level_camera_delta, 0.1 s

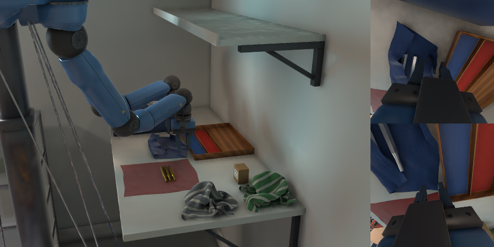R -16 670 1501, -1 100 0, 98 1 18, 32. L -63 658 1671, 0 100 0, 96 0 28, 39. Base. Camera 709, 0 35 94, 100 1 0

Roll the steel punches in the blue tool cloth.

R500509498500507500500 L500507497500494500497 B500500500
